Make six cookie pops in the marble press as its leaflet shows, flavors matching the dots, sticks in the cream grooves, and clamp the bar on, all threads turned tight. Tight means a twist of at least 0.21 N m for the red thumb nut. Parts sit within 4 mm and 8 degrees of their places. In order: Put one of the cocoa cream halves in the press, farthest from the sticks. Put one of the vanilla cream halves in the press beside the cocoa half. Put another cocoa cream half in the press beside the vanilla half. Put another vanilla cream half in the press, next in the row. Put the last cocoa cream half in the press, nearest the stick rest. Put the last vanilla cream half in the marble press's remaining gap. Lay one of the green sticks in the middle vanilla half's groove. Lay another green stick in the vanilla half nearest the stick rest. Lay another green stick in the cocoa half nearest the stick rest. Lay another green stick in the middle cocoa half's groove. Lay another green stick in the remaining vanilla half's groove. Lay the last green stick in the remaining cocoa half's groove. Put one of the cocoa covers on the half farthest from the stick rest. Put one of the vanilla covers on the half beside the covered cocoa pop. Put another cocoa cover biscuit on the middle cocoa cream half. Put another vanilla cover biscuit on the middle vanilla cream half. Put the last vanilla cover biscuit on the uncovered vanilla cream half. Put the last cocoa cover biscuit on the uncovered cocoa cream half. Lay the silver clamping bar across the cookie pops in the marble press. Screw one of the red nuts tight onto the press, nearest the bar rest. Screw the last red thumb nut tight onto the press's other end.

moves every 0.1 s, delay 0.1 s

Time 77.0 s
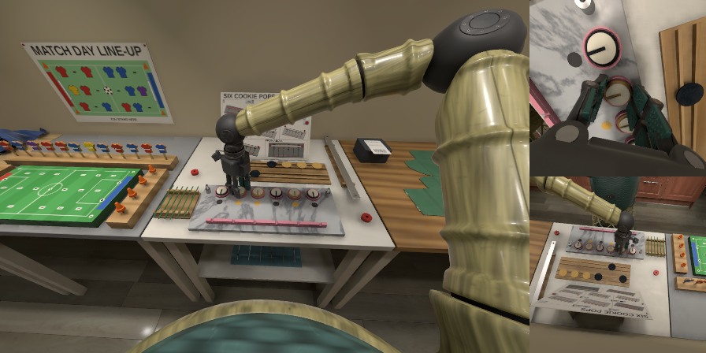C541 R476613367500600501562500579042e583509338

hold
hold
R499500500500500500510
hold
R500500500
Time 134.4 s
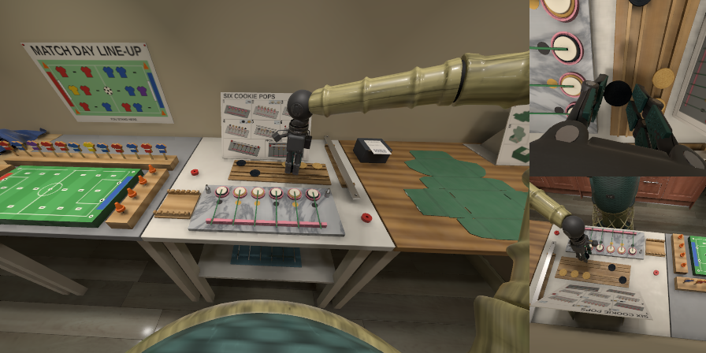C541 R529603383500600502531498595042e624513320

R533500453e540503464
R526500462
R519501473
R510500486
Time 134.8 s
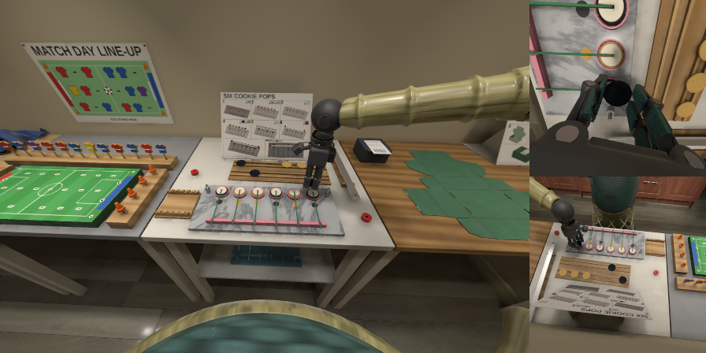C541 R542602365500600502531498595042e640513304

R503501495499499500500
hold
R499500501
hold
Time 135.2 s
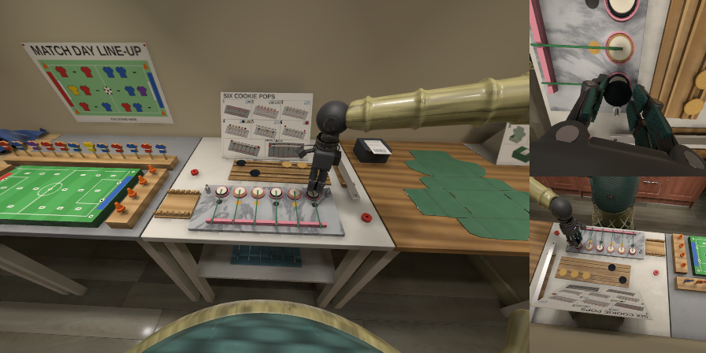C541 R544603363499600502531499595042e643514301

hold
R500507500
R500513500
R499515500
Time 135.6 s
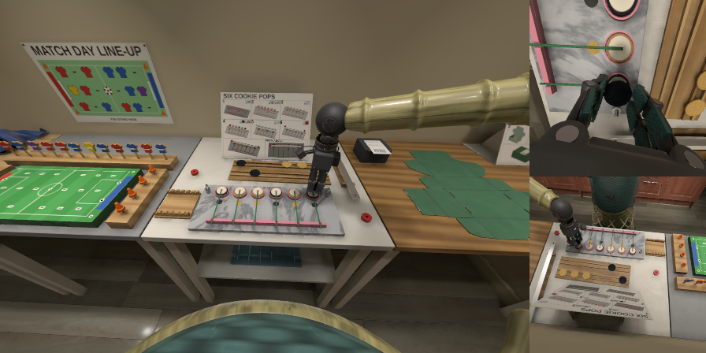C541 R544605363500600501531499595042e643514301

R499513500e499506506
R500510500e499506505
R500507500e500504503
R500504500e500502501
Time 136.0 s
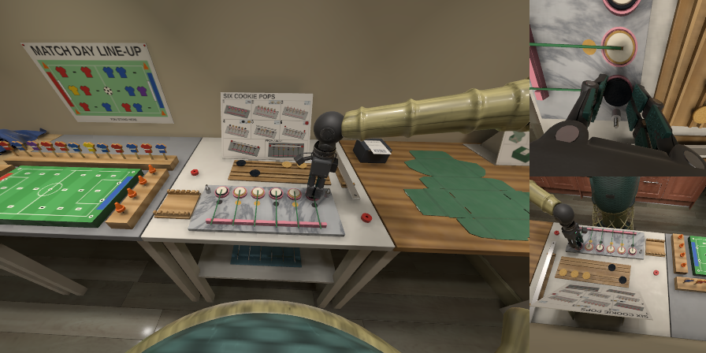C541 R544610363500600501531499595042e643516303

R500502500e500501500
Re499501501
hold
R499500499
hold
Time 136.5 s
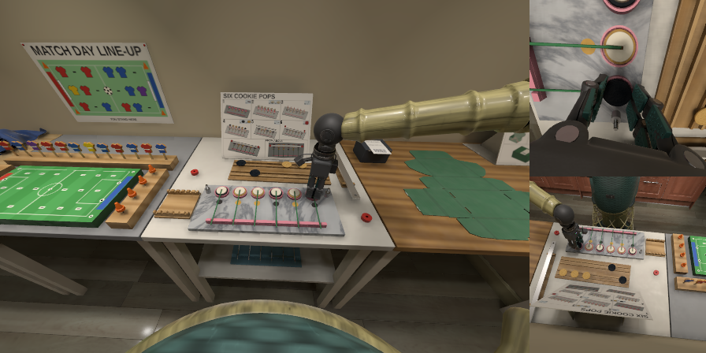C541 R544611363500600501531499595042e643517303

hold
hold
R500500500500500499509
hold
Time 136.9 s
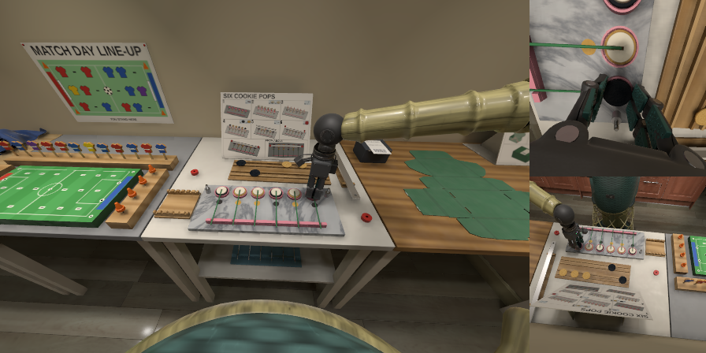C541 R544611363500600501531499595047e643517304

hold
hold
R500497500
R499492500
R501487505
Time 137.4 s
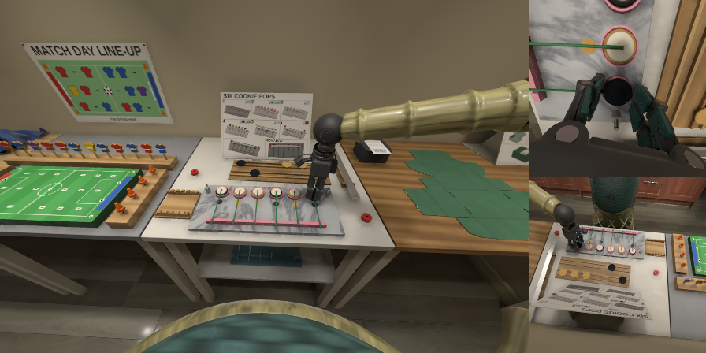C541 R544611363500600501531499595051e643516303

R504482513500501500500
R508483527500502500500e499501502
R512489542500503500500e496505509
R516496553500503500500e492506514
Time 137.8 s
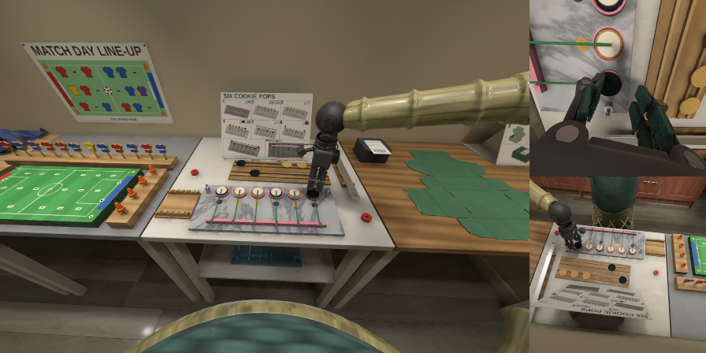C541 R546604369500600501532499595051e642515303

R517499556500503500500e489507517
R516502555500503500500e487508519
R516505554501503500500e486508520
R514508547501503500500e488510519
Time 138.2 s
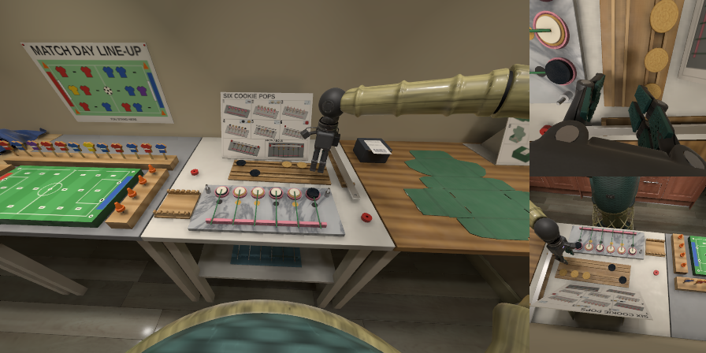C541 R554603393500600500537500593051e638518310

R510510534e490509515
R506508521502501499500e494505509
R502503508502501499500
R499500501
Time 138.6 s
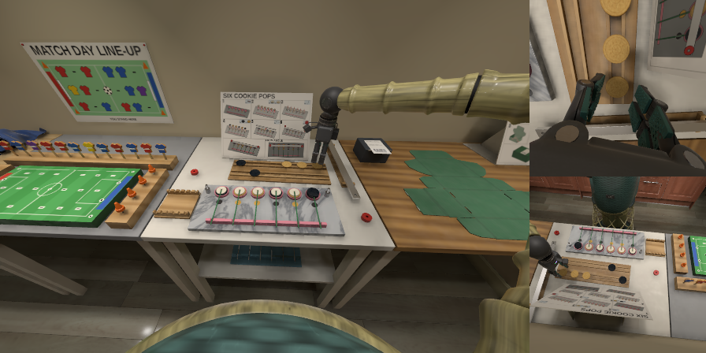C541 R559607408500600500539500592051e634522317

hold
R500500500500500500500
R500504499
R500510497
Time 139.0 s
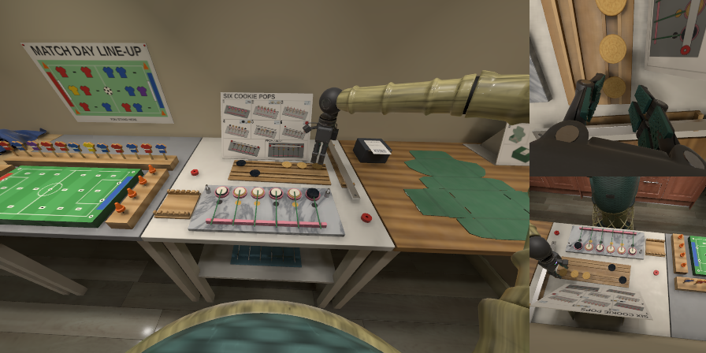C541 R559607409500600501540499592051e634522317

R500514496
R500515496
R501512497
R500509499
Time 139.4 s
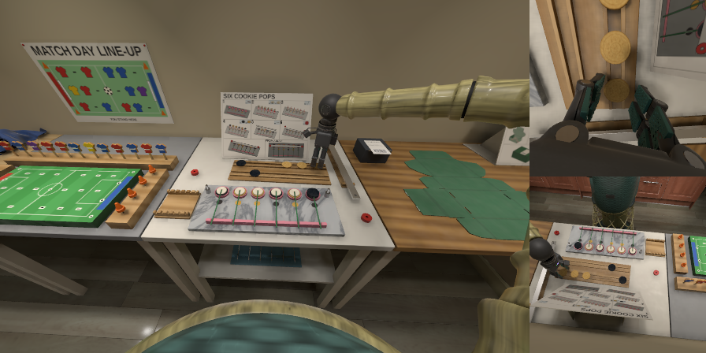C541 R559613407500600501540499592051e634524318

R499506500
R499503500
R500501500
hold
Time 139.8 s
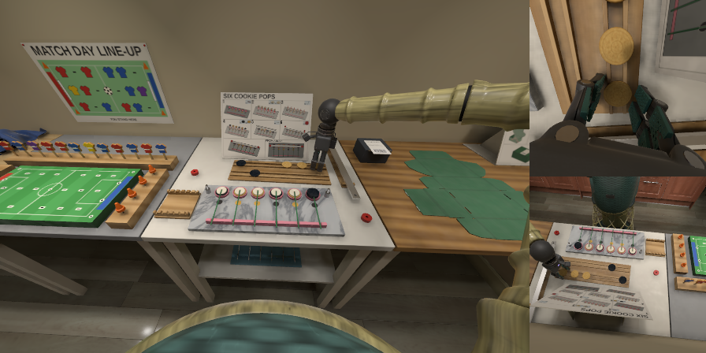C541 R559616407500600501540499592051e634525318

hold
hold
R499499500500500500488
hold
hold
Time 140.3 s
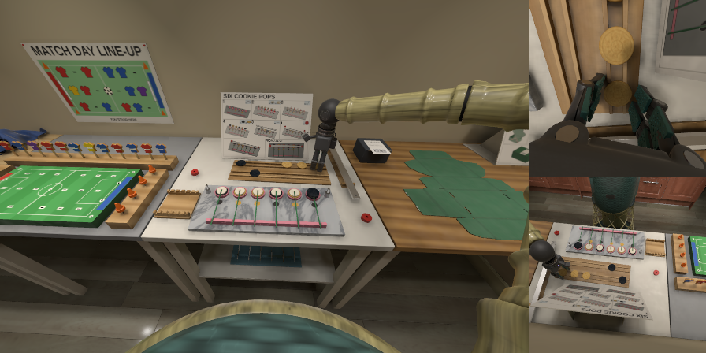C541 R559615407500600501540499592043e634525318

hold
hold
hold
R500495500e502502499
R499490499
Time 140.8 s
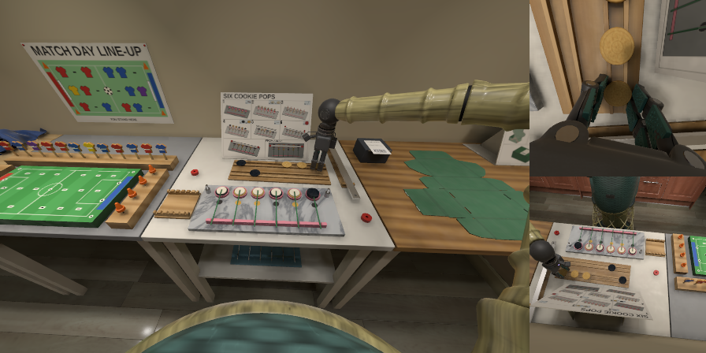C541 R559616407500600501540499592042e634525318

R497483495
R492479488
R482483475
R474490464e500488492
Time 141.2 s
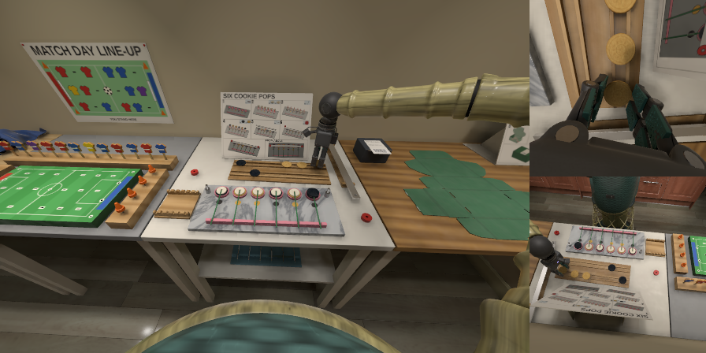C541 R558609405500600501540499592042e635522316

R470496458e499490494
R469498457e498490495
R468499456e496490497
R468500456499499500500e494489498
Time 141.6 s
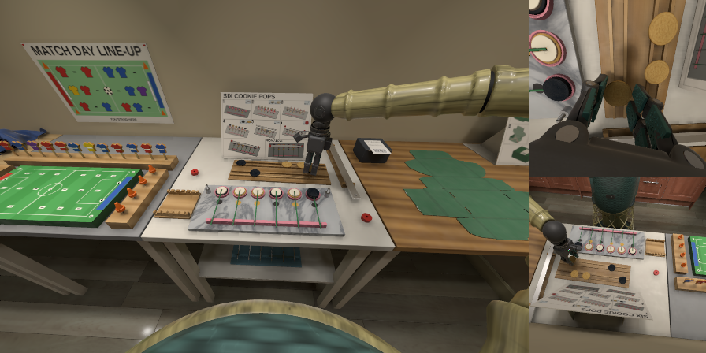C541 R543606385500600502540498592042e634515312

R470500457e492489499
R473500461e491490500
R478500469e492492501
R484500478e494494501
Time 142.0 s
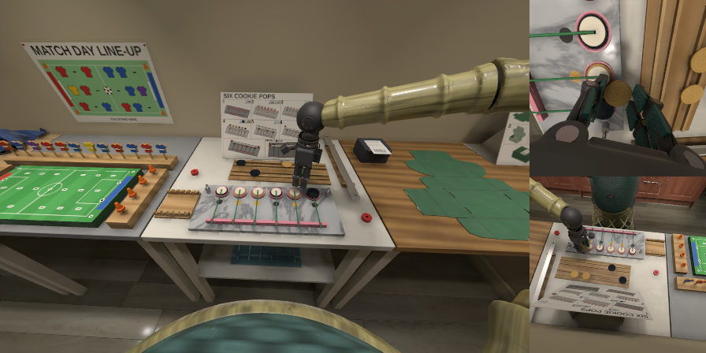C541 R530606368501600502539498592042e630510312

R492500489e497498501
R497500497
hold
R500500500
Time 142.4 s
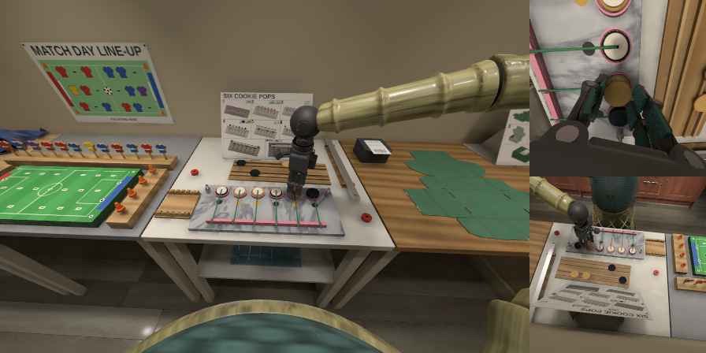C541 R527606364500600501539499592042e629509312

R500500500
R499504500
R498508501
R499509501
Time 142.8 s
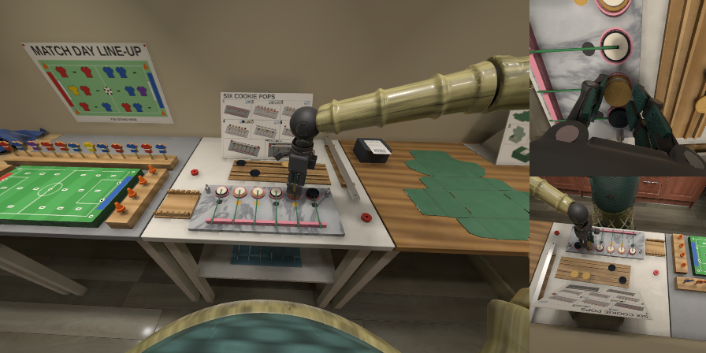C541 R527608364500600501539499592042e629510313

R499508500
R499506499
R500504499
R500502500
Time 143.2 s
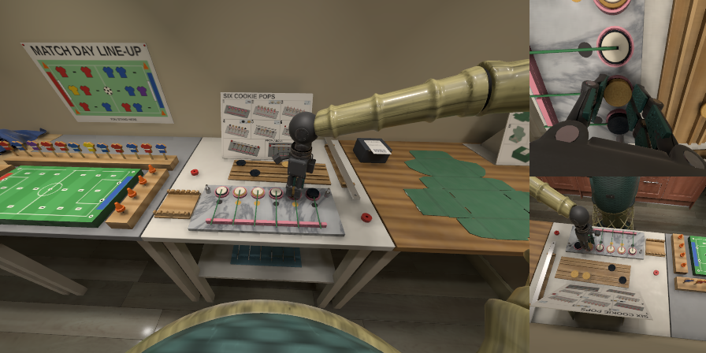C541 R527611364500600501539499592042e628511314

R500501500
hold
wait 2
R500500500500500500509
hold
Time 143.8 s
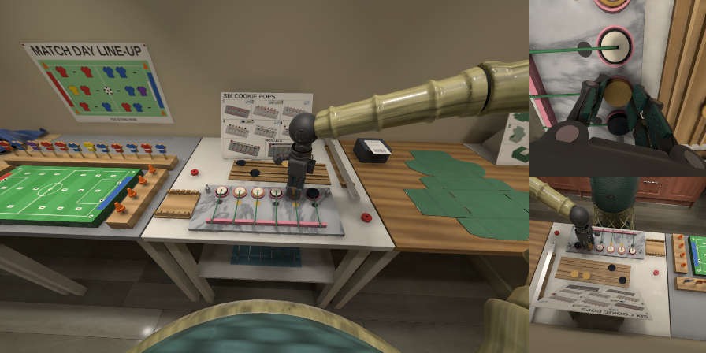C541 R527611364500600501539499592042e628511314

hold
hold
R499497500
R499493500
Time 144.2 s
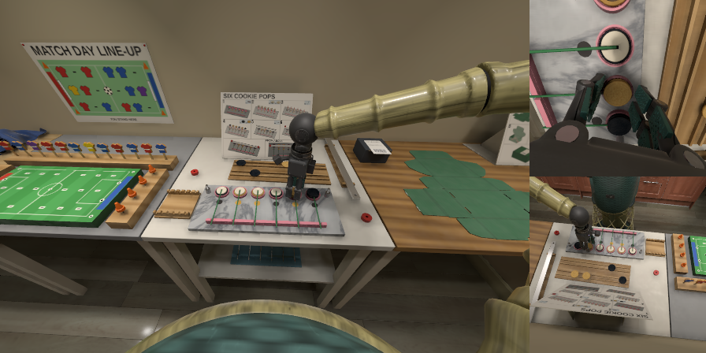C541 R527611364500600501539499592051e628511314

R494490504e497499502
R485491511
R474494521
R463497530e464498526
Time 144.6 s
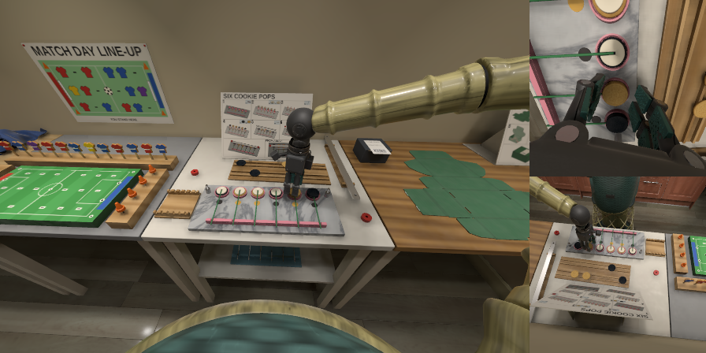C541 R524608366500600501539499592051e626510316

R457499534e458502530
R456500536e455503529
R456500535501501500500e456505527
R457500533e457506524
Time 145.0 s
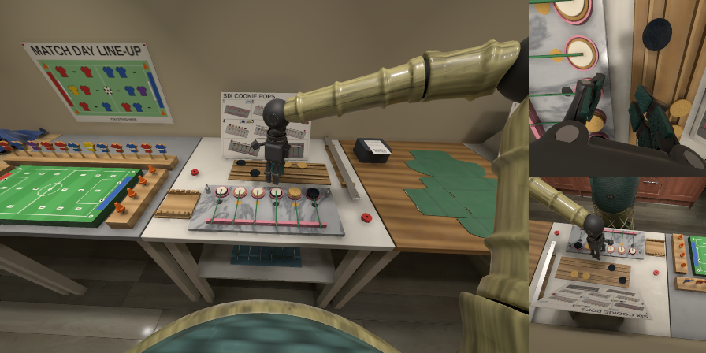C541 R504607383500600500539500592051e603511331

R463500529e463506519
R472500523e472505514
R483500514e483504508
R493500506
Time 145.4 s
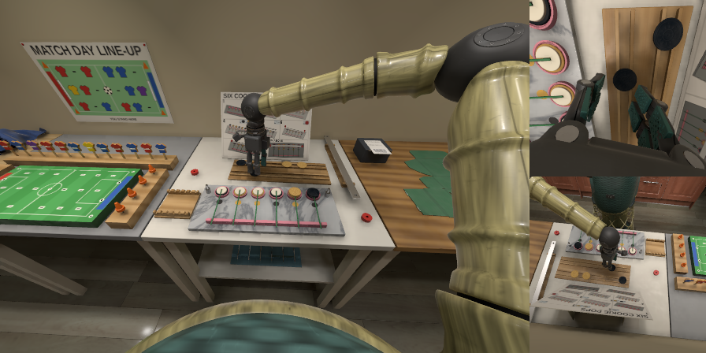C541 R491607394501600500540500592051e591513338

hold
hold
hold
hold
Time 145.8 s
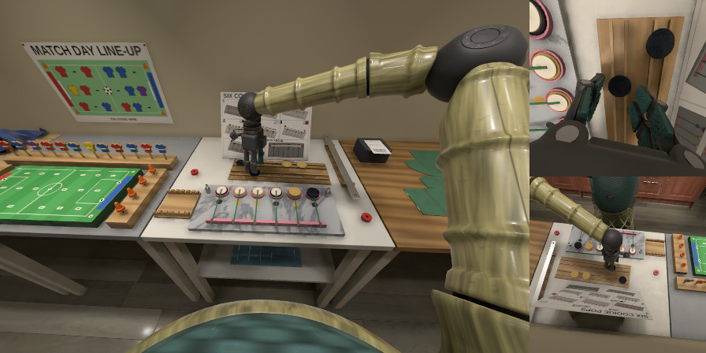C541 R489607395500600501540499592051e589513338

hold
R501499500
hold
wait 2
R500507501
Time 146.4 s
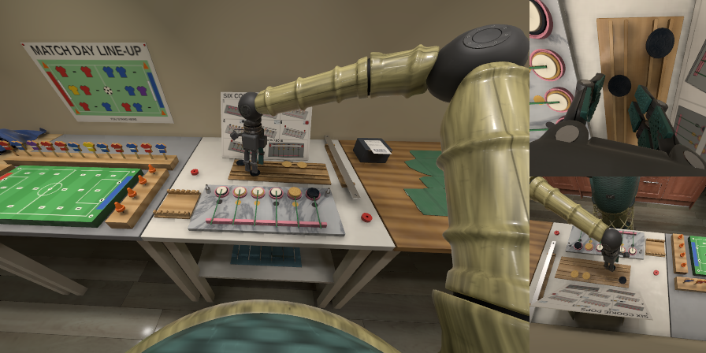C541 R489607395500600501540499592051e590513338

R500514502
R500516502
R501514501
R500510501
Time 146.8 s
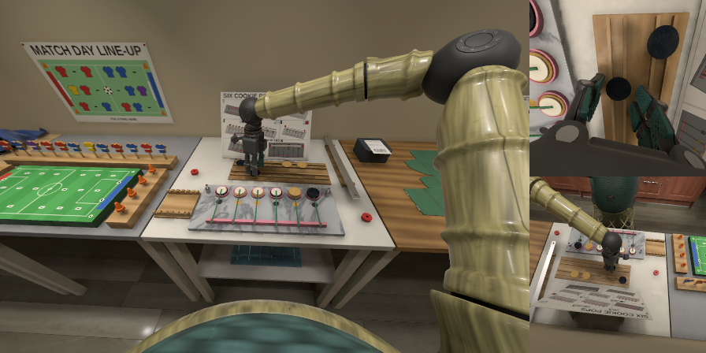C541 R489611396500600501540499592051e589515339

R500507501
R500504500e503505502
R500502499e503504502
Re501501501
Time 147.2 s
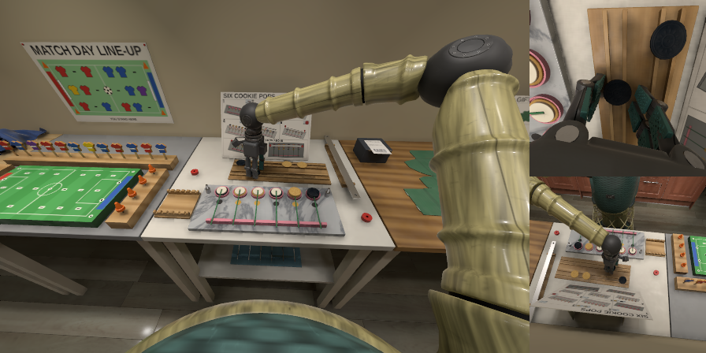C541 R490615396500600501540499592051e589517341

hold
hold
R500500500
R500500500500500500488
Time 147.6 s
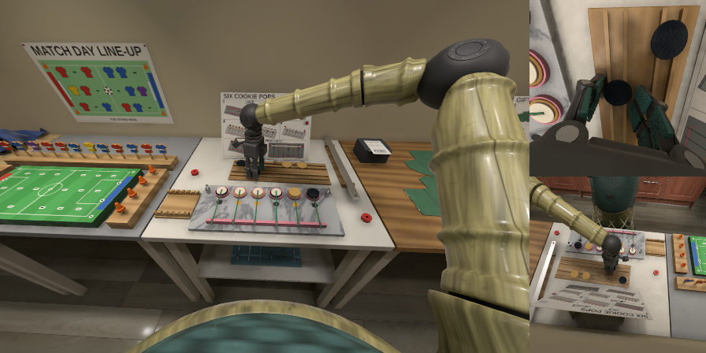C541 R490616396500600501540499592051e589517341

hold
hold
hold
hold
hold
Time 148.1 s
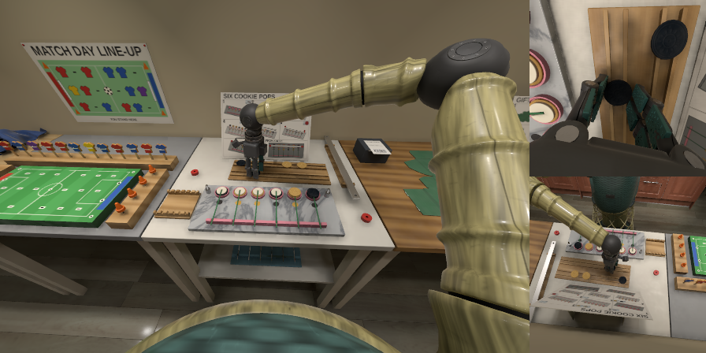C541 R490616396500600501540499592043e589517341

R499495500
R500489499
R505482492
R511478483
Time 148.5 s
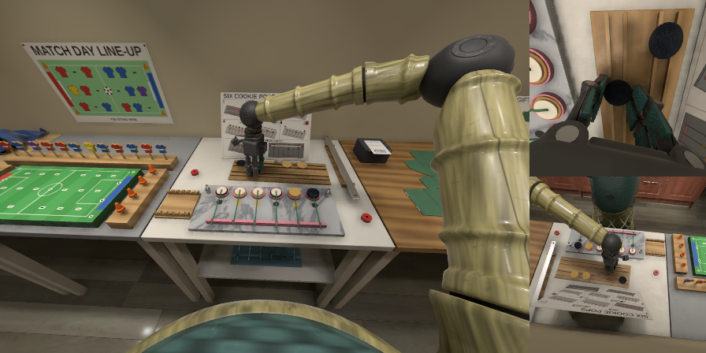C541 R490611395500600501540499592043e590514339

R521483468e528486481
R529491456e538488477
R533497451499499500500e540490475
R532499452e538491475
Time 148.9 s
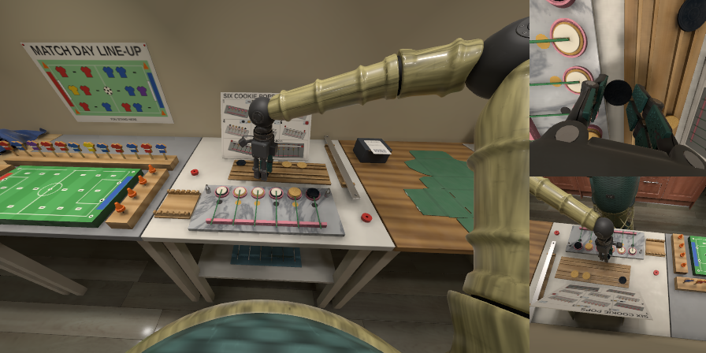C541 R500606380500600502540498592043e601510332

R526501460e530494479
R518501472e521497485
R509500485
hold
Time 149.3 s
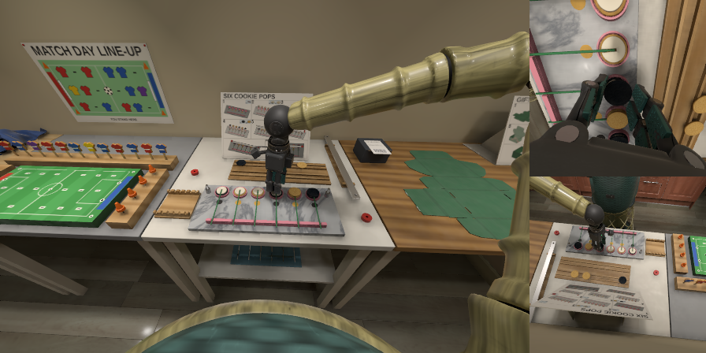C541 R510606365500600501539499592043e615506321

hold
hold
R500504500
R500508500
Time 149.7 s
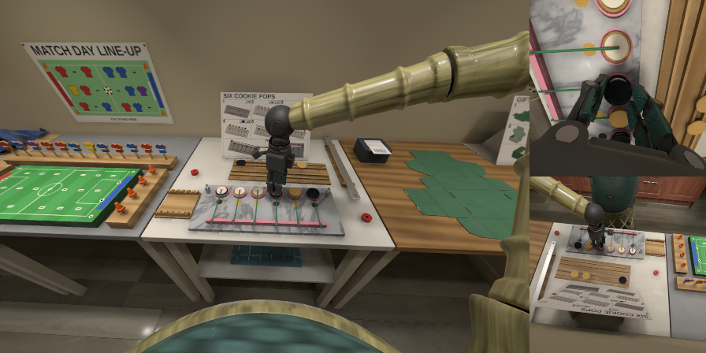C541 R510606365500600501539499592043e615506321

R500510500
R500509500
R500506500
R500504500
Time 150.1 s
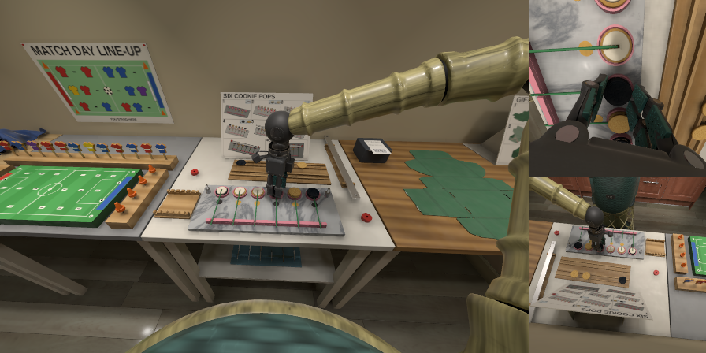C541 R510610365500600501539499592043e614507323

hold
R500501500
hold
hold
hold
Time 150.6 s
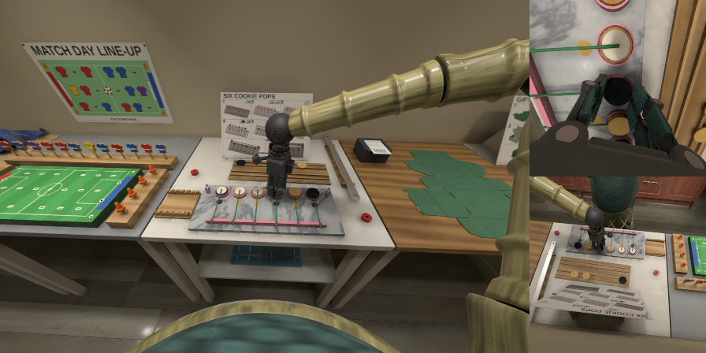C541 R510611365500600501539499592043e614508323

R499499500500500500510
R499500500500500500509
hold
hold
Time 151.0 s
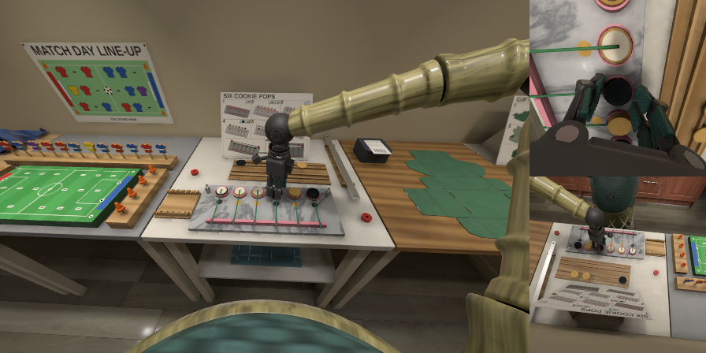C541 R510611365500600501539499592052e614508323

R500497500
R500492500
R504490506e506499496
R512491517500501500500e511505497
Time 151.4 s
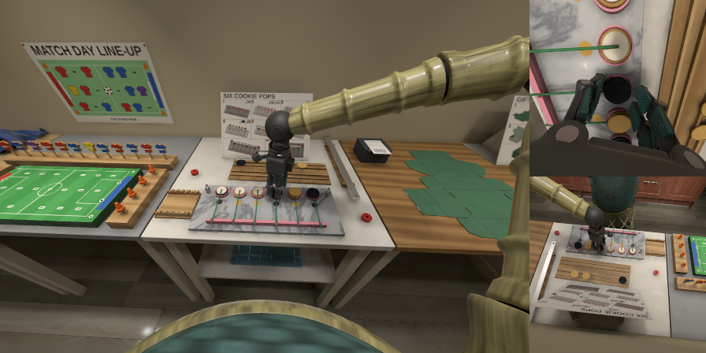C541 R510609365500600501539499592052e614507322

R521494530500502500500e514509497
R529497542500503500500e515512498
R533499548500503500500e514513500
R535500551501503500500e511513501
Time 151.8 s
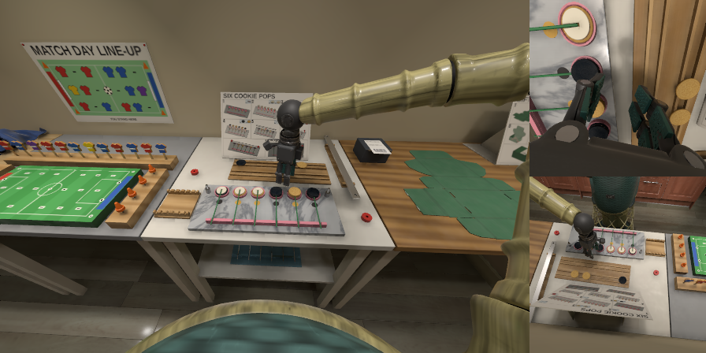C541 R521607380500600501542500591052e619511321

R535501551501503500500e508513503
R534500550501503500500e506513504
R530499543501503499500e503511505
R523500533
